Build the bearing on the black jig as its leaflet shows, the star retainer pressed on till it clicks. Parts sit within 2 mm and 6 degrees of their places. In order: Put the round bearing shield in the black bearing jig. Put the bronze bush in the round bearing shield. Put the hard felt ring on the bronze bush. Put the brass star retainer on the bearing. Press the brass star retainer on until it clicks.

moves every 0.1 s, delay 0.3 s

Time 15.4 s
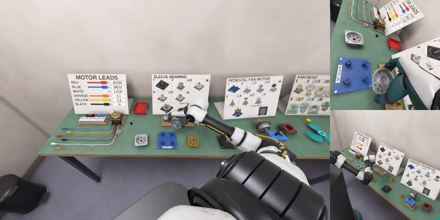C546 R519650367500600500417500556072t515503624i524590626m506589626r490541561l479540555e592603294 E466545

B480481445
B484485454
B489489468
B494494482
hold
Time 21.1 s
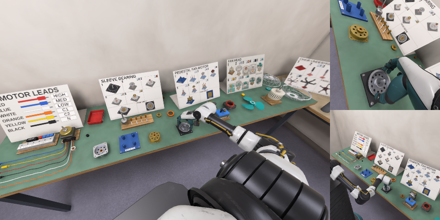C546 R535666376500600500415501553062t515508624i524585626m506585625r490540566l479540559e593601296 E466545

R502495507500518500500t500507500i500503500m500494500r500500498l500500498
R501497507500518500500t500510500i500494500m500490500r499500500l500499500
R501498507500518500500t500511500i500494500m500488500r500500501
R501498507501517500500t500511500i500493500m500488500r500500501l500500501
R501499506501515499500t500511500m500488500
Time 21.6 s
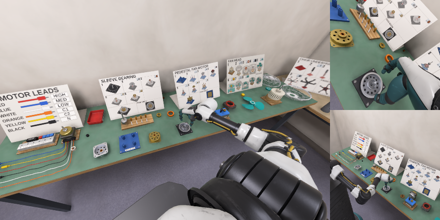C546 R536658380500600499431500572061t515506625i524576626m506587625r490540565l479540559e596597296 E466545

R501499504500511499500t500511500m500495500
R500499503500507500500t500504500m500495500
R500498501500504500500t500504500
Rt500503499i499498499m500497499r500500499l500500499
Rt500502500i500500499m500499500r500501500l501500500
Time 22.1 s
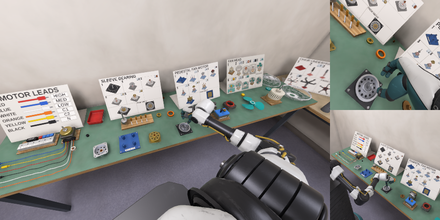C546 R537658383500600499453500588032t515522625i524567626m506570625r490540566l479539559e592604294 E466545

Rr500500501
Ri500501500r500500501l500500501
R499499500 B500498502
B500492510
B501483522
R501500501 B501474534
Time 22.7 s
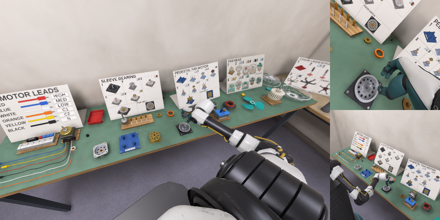C546 R537658383500600499456500590026t515526625i524567625m506567625r490540566l479539560e591605294 E466545

B501467543
B502461550
B503457555
B503456557
B503456558
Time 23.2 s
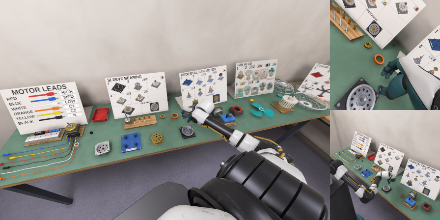C545 R538658384500600500456500590026t515526625i523567625m506567625r490540566l478539560e592605294 E466545

B503458555
B502462549
B501468541
B501475532
B501484521
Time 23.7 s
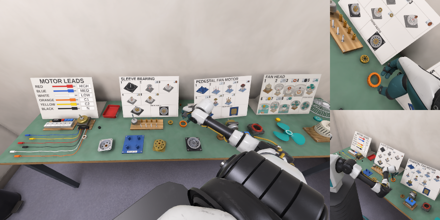C546 R537658383499600499456500590026t515526625i523567625m506567625r490540566l478539560e591605297 E466545

B500493510
hold
hold
hold
hold
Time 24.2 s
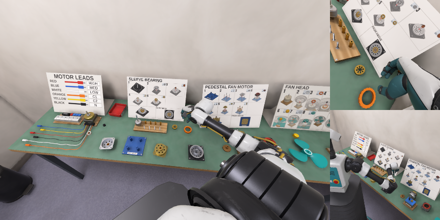C546 R536658383500600499456501590026t515526625i523567625m506567625r490540566l478539560e590605292 E466545

hold
hold
hold
hold
hold
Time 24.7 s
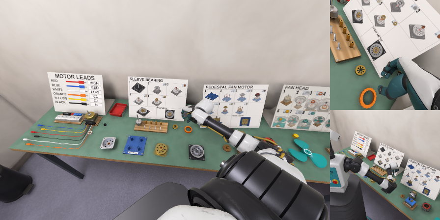C545 R537658383500600499456500590026t515526625i523567625m506567625r490540566l478539560e591605294 E466545

hold
R500499498500503500500
R501499496500506500500
R503499494500511500500
R504500492500514500500
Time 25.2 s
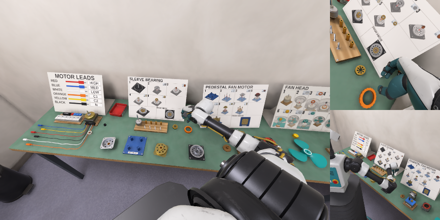C546 R537658383500600499456500590026t515526625i523567625m506567625r490540566l478539560e591605294 E466545

R505500492500517500500
R505501492500519499500
R506500495501519499500
R506501497501519499500
R507501504500519500500
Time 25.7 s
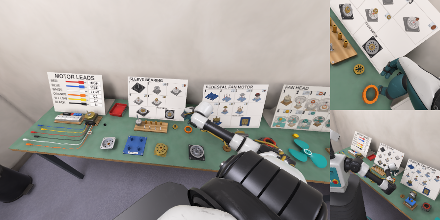C546 R539659381499600499474500597026t515526625i523567625m506567625r490540566l478539560e592606290 E466545

R507502512500518500500
R507502529500513499500
R505502544500507499500
R504501553
R504502555
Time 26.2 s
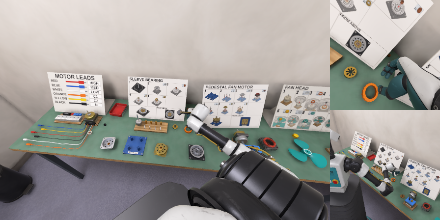C545 R543660382499600500506500600026t515526625i523567625m506567625r490540566l478539560e585614288 E466545

R505501555
R505501554
R504502549
R503505543
R502509528
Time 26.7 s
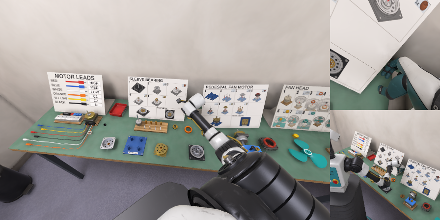C546 R545662403500600499513501599026t515526625i523567625m506567625r490540566l478539560e565617304 E466545

R501512513
R501509502
hold
hold
R500498498
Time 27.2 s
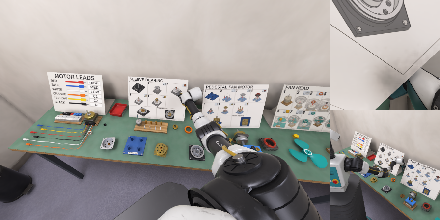C546 R547666424500600499513501599026t515526625i523567625m506567625r490540566l478539560e547609319 E466545

hold
R500500499
R500506498
R500512498
R500514497
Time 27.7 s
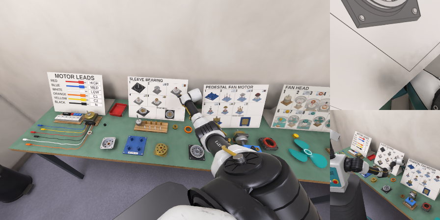C546 R547668424500600500513500599026t515526625i523567625m506567625r490540566l478539560e547609319 E466545

R500511498
hold
hold
hold
R500498498t500506500i500496501m500495500
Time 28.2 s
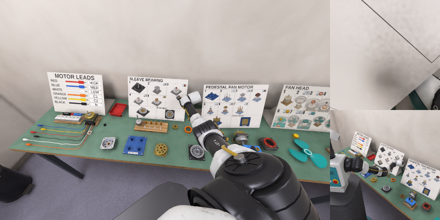C546 R547673424500600500512500599026t515526625i523567625m506567625r490540566l478539560e544608320 E466545

hold
Rt499506500i500495500m500495500
Rt499505500i500493500m500495500
Rt500505500i500493500m500495500
Rt500506500i500494500m500495500
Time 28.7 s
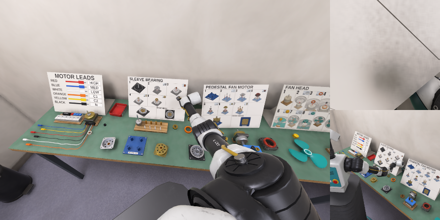C546 R547674424500600500513500599017t516531625i523564626m506563625r490540566l478539560e544608321 E466545

Rt500502499m500499499
Rt501506497i500497498m500497498r500500498l501500499
Rr500500497l501500497
Rt501506498i499498499r500500497
Rr500500497l500500497
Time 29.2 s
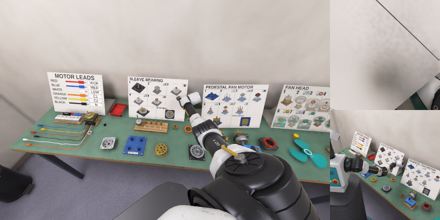C546 R547674424500600500513500599009t515534625i524557626m506559626r490540566l478539560e544608321 E466545

hold
hold
Rt500505499r500501499l500501499
hold
R499497497
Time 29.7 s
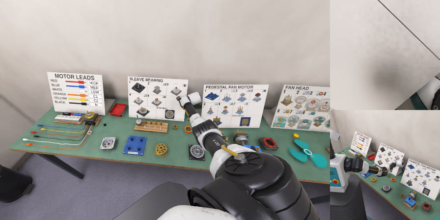C546 R547674424500600500513500599009t515535624i524557626m506559625r490540562l479539556e544608321 E466545

hold
R500497497
hold
hold
hold
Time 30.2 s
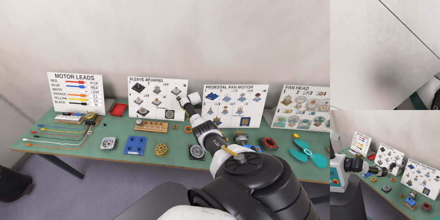C546 R547674424500600500512500599009t515535624i524557626m506559625r490541561l479540555e544609320 E466545

R500489498
R500479497
R499470490
R498467481
R497474468
R496484456
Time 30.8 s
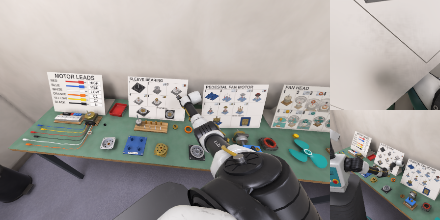C546 R547672424500600500513500599009t515535624i524557626m506559625r490541561l479540555e546609319 E466545

R495492446
R494494442
R494495440
R494494440
R493494448499496501500
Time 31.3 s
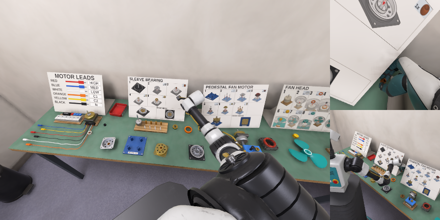C546 R546661407501600501513499599009t515535624i524557626m506559625r490541561l479540555e564617304 E466545

R492495460499489500500
R492497475499483500500
R492498488499480500500
R492498497499480501500
R493498501499480500500
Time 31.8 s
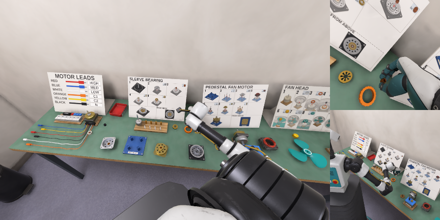C545 R543658382500600501507499600009t515535624i524557626m506559625r490541561l479540555e585613289 E466545

R493498504500480500500
R494499505500480500500
R494499506500481501500
R494498506500482501500
R495498505500485500500
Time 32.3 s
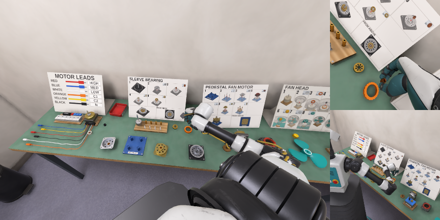C546 R540658379500600500472500596009t515535624i524557626m506559625r490541561l479540555e594604290 E466545

R496498504500489500500
R498499502500493500500
hold
hold
R499498499
